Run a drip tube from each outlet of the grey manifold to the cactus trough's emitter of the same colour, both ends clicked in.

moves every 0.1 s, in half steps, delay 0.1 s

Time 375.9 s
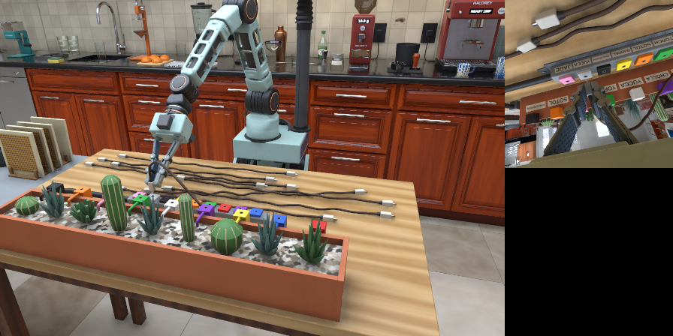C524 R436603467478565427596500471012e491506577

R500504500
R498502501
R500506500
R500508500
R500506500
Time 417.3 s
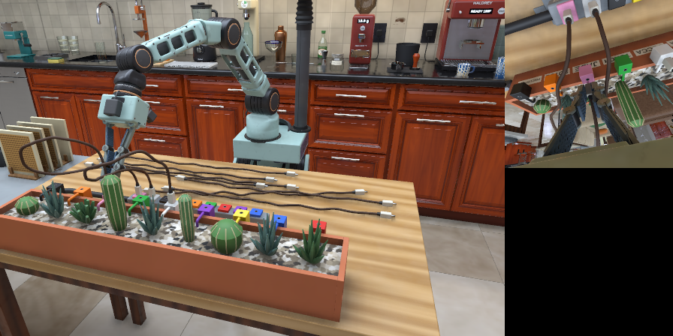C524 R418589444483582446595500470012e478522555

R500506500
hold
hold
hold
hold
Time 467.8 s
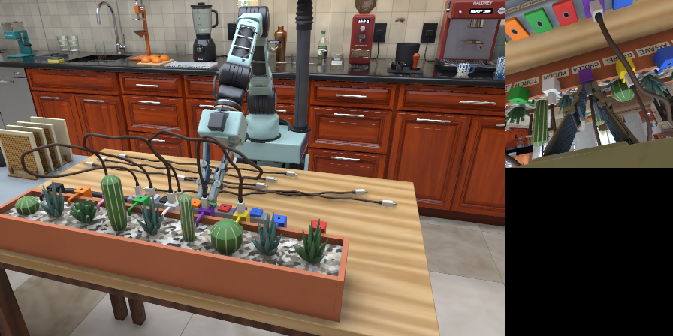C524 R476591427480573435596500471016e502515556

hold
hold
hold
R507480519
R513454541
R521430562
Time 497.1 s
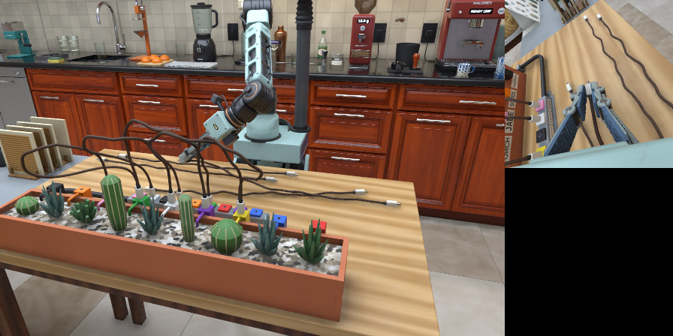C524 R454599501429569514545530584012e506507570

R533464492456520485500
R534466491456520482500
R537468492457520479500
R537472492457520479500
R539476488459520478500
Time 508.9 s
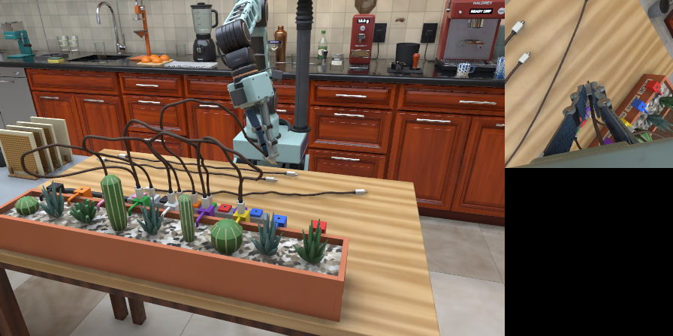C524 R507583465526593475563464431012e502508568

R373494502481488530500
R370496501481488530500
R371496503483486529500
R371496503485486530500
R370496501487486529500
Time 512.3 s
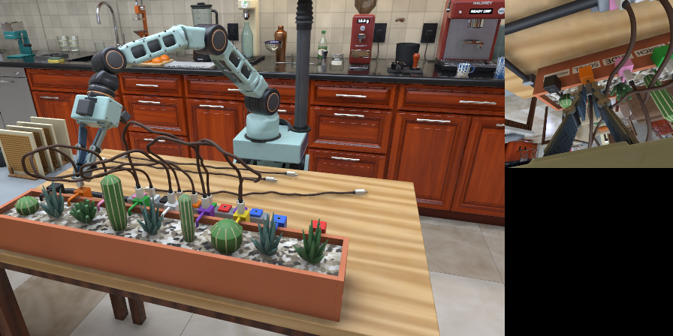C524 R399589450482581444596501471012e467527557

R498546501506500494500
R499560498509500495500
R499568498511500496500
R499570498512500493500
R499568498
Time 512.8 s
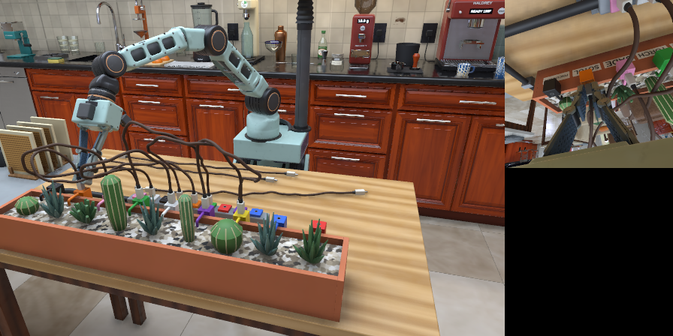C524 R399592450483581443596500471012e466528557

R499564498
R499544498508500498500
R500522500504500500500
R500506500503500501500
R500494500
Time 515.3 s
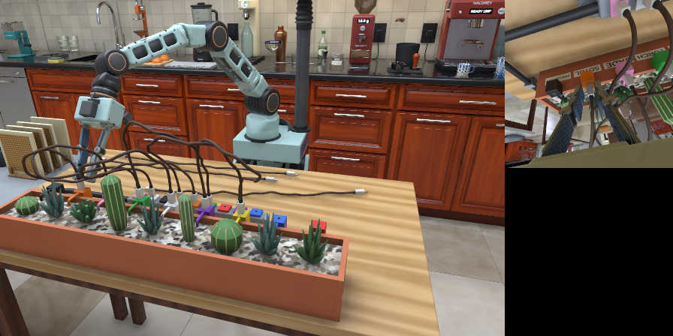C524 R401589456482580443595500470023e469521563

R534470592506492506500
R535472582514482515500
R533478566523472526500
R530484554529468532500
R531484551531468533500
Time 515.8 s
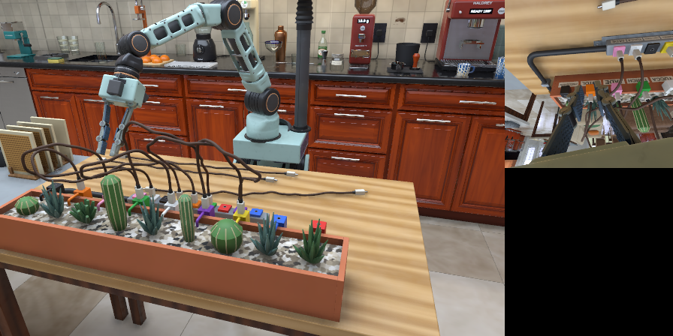C524 R409582476477584451597521490023e481509578

R535484547533472531500
R537486543535474530500
R541488541536474529500
R542490538536476529500
R541494534540478527500
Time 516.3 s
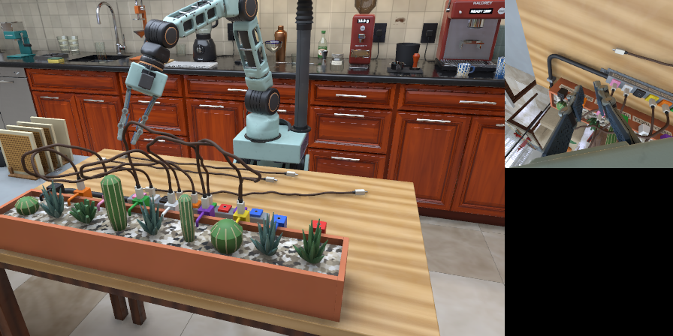C524 R419579488461587469585546524023e493504583

R544498530542478526500
R539512523542480524500
R536524518544480523500
R528536509544480523500
R522542501545480520500
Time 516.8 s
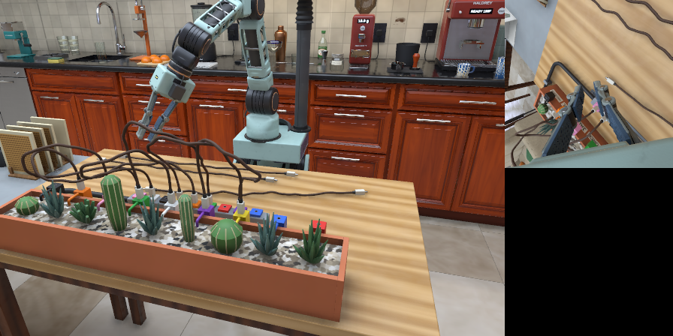C524 R429583494444583494565548559023e498504579

R516544495545480517500
R509546492545478517500
R505546490545480517500
R503546489544480515500
R501548486545478513500
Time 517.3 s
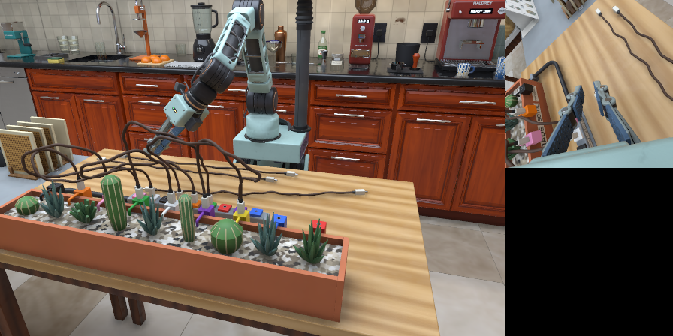C524 R432596492430570515544525586023e498512561

R499546487545478513500
R500554484539480511500
R498558485531484509500
R496550486516490504500
R496540489505496501500
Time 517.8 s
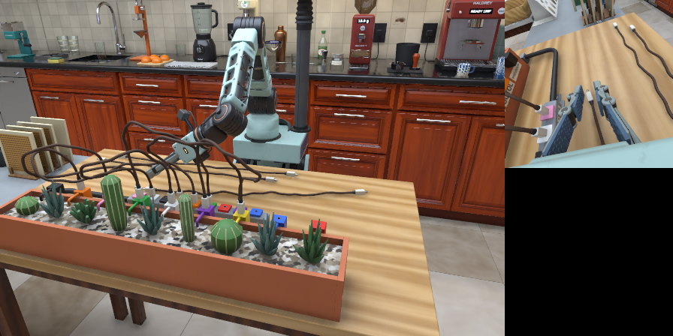C524 R432608489422558523528500596023e499522548

R499522494
hold
hold
hold
hold
hold
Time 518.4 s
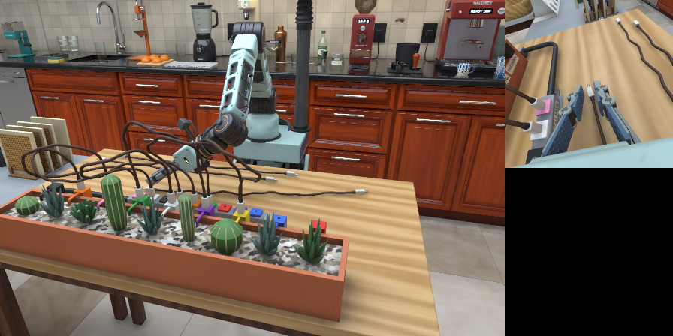C524 R431612487421557523528500596023e498525545

hold
R500498500
hold
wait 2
R490516503500488500500
R483532506500478500500
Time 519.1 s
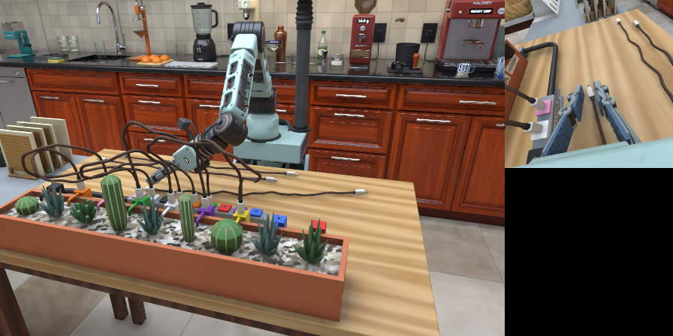C524 R431613487421557520524500597023e498524546

R485534507500482500500
R494528501
R500516500
R500506500
hold
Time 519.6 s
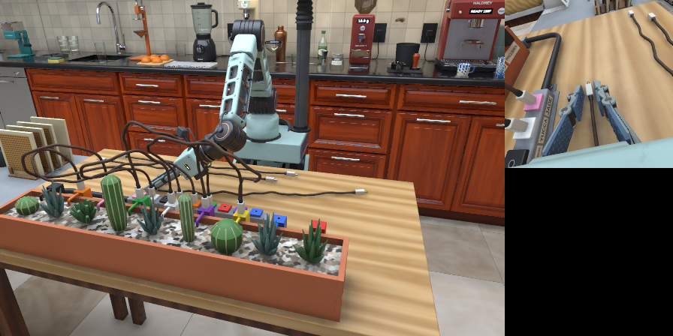C524 R429619488419557514517500599023e498524546

hold
R500504500500500500477
hold
hold
R501502502
hold
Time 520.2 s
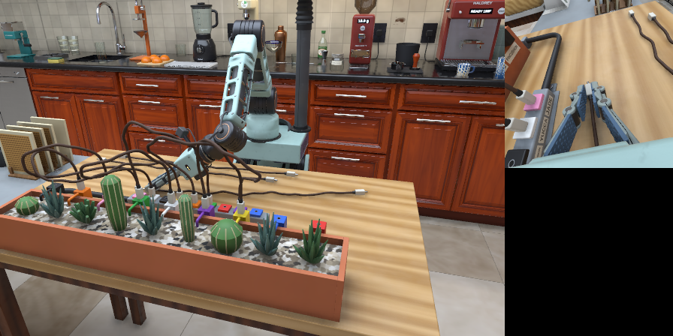C524 R429619488419557513517500599012e498524546

hold
hold
hold
R503474498496502498500
R509446495491506496500
R514430496477514493500
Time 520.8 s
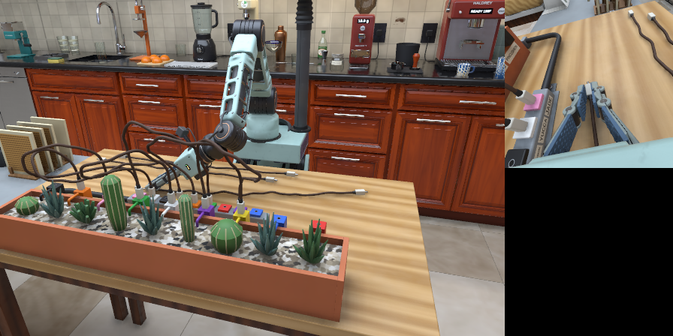C524 R429616488419558513517502598012e499521549

R517440501465520488500
R518448503458524485500
R522454505456524485500
R526460508457524484500
R528462511456524482500
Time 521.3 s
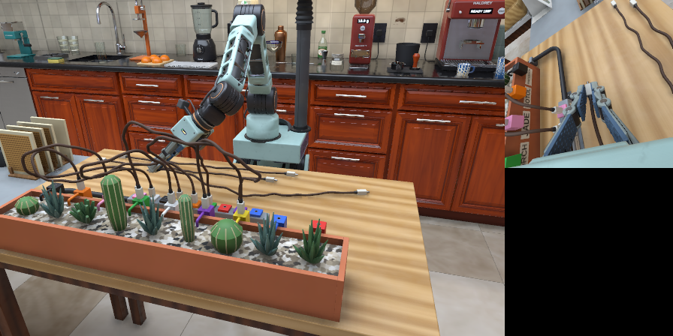C524 R435601488430571505538531587012e499511564

R529464513456522482500
R531466516458522481500
R534468517459522478500
R536470518458522476500
R537474519459522475500
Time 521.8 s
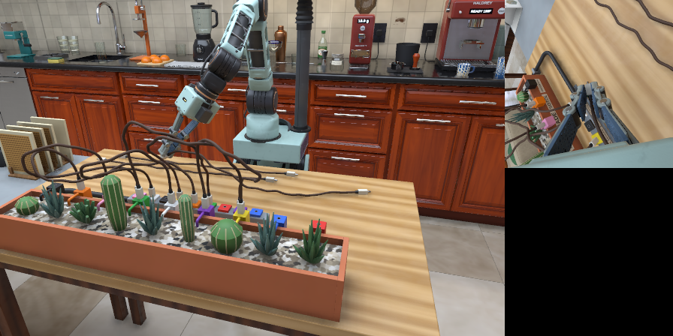C524 R442592492442581490560550562012e502504579

R540476516461524474500
R540478508465522472500
R541484499464524471500
R528496481465524470500
R515510463468524470500
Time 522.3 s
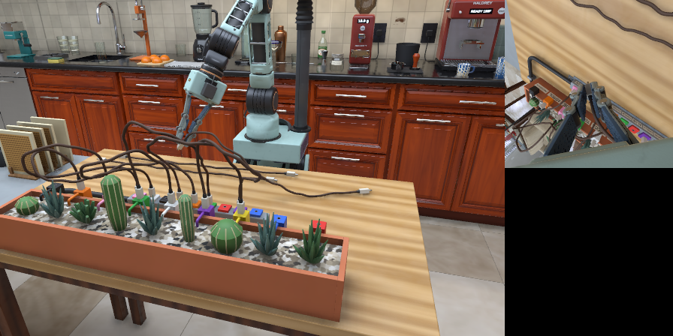C524 R453585495459586470583549527012e506499597

R502520452470526466500
R492524451470526466500
R481526453473528467500
R476528452473530467500
R475532447476532468500
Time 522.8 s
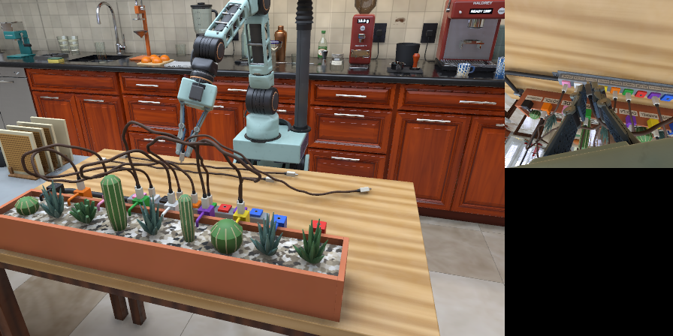C524 R453590484476586455597524494012e502500592

R473534444478532471500
R476536440486520480500
R480534440493508492500
R483528449
R489520462
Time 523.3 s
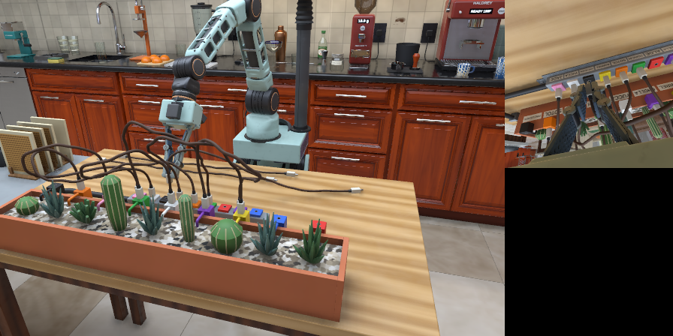C524 R446600467484583446596500470012e493506575

R493510481
hold
R501500502499500498500
hold
R500500500
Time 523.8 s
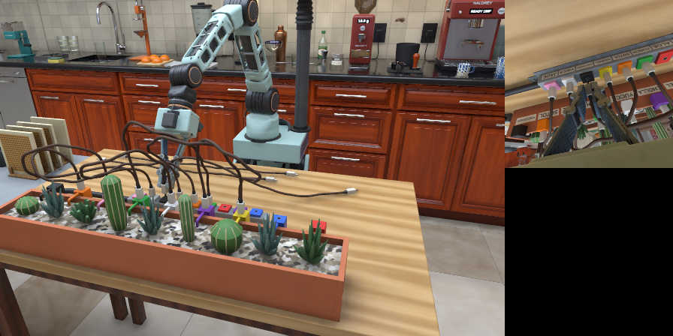C524 R445602463484582446596499470012e492508573

hold
R500502500499500503500
R501506502
R503510501498500501500
R500512500
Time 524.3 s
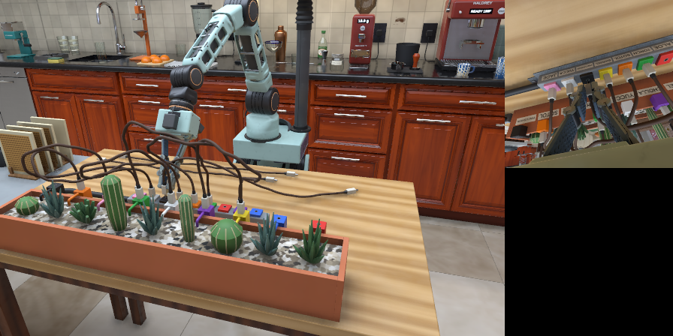C524 R445603463483582445596500470012e492508573

R500508500
hold
hold
hold
R501514502502500499500
R501526502504500500500
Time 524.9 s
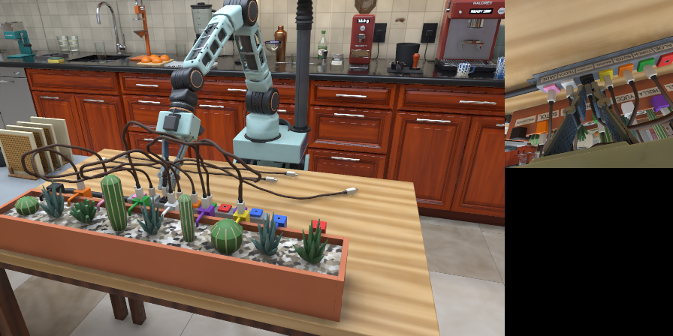C524 R445604463483581445596500470012e492508572

R501538502508500498500
R501552502510500497500
R501556502510500494500
R502562503
hold
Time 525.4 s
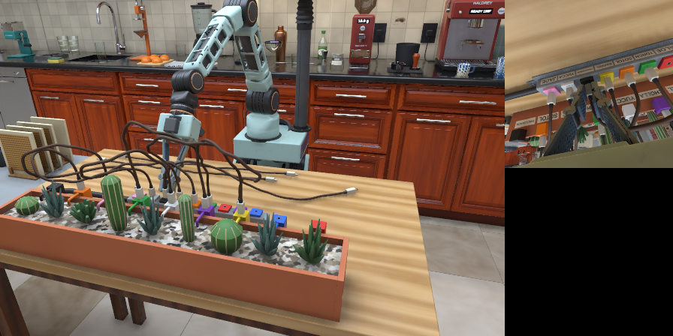C524 R445606463483582445595500470012e491508571

R502550503
R501534502508500498500
R501518502506500499500
R500504500504500500500
R500496500502500499500
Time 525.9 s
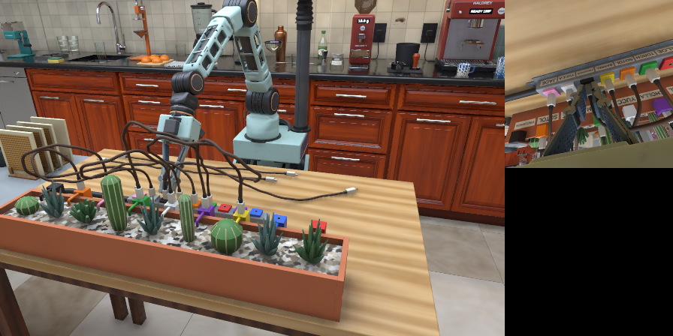C524 R445606463483582445595500470012e491508572

R500494500
hold
hold
R501494502498500501511
hold
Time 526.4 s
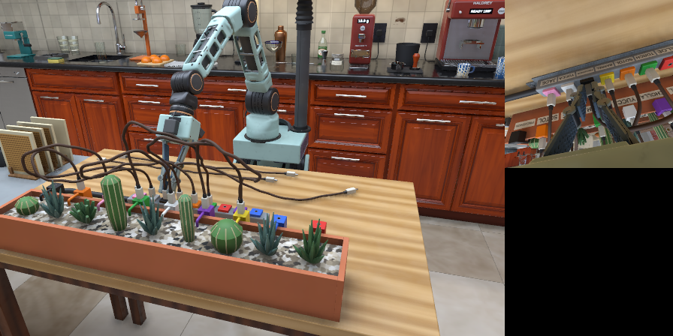C524 R445606463483582445595500470012e491508572

hold
hold
R500502500
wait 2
R510486524
R527472549502500499500
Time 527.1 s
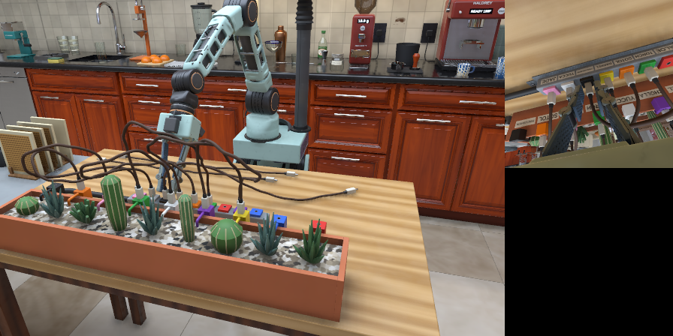C524 R445605464483582445595500470023e492507574

R554462563505502497500
R578468560509506492500
R596476547516512481500
R605486535527518472500
R607494522531522467500
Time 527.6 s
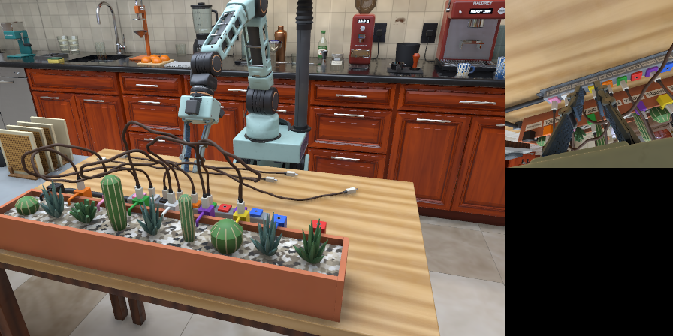C524 R462597478487586451594495466023e501502587

R610496516535524465500
R608500512535524465500
R611502510534524463500
R609502511532522464500
R609502511532522464500
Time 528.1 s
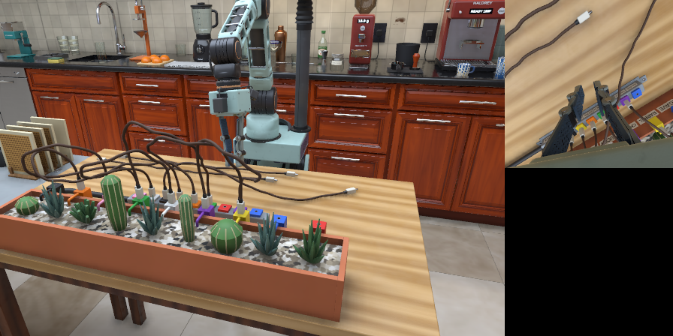C524 R493596483511598483578481441023e503504577

R607504510532522464500
R608504512532524464500
R608504512532524464500
R606504513530522465500
R604506514532522464500
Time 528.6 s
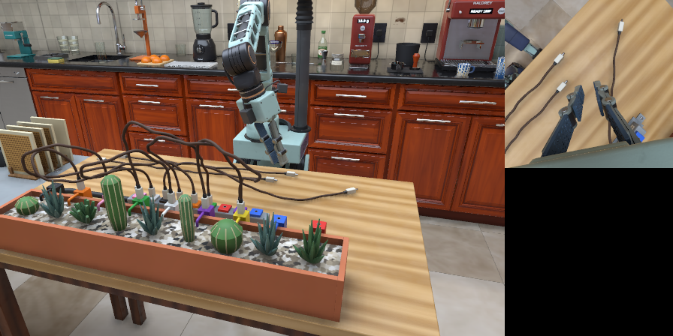C524 R520597487537593505559480422023e503508568

R609506514532522464500
R605508511530524465500
R607512508530524465500
R603526496529522466500
R589538481526520470500
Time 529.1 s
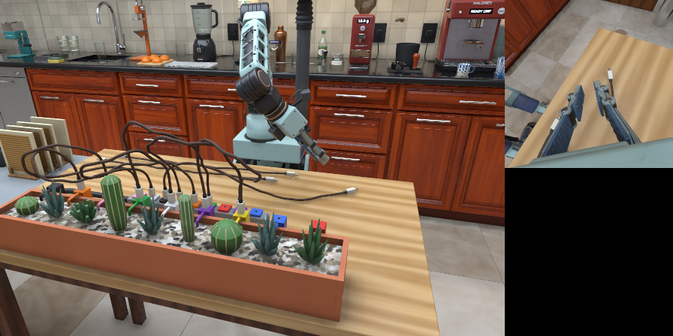C524 R552600491569570519533493406023e504515556

R557546463517514478500
R527550451509508488500
R502544457
R495532468
R494516483
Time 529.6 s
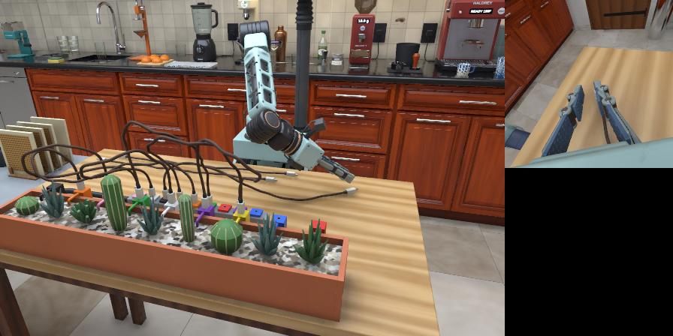C524 R562610482579557521525501403023e503526543

hold
hold
hold
R507514500500500493500
R513528499503498486500
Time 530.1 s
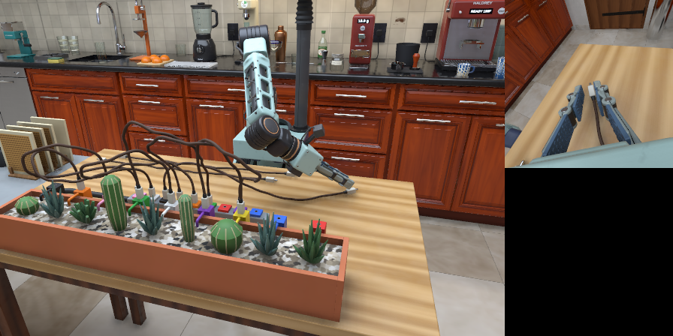C524 R562613480580557520525500403023e502529541

R511532498503498486500
R504522500501498490500
R501512502
R500504500499500498500
hold
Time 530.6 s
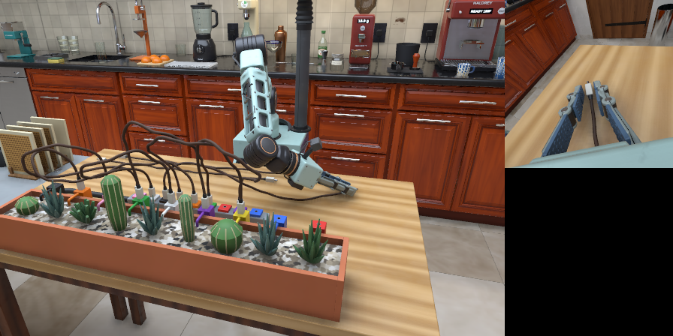C524 R564619480584549523526500403023e500534536

hold
R500502500500500500477
hold
R500500500
hold
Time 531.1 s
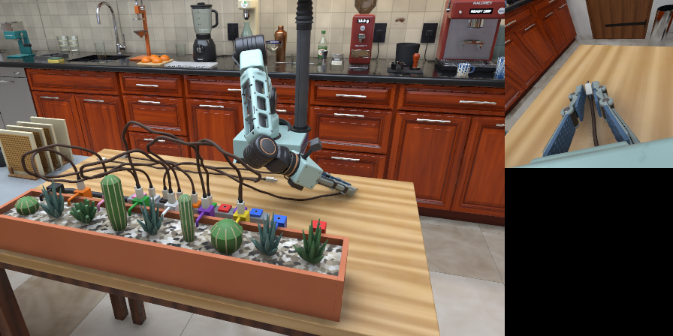C524 R564619480584549522526499403012e500534536

hold
hold
hold
hold
R495470499
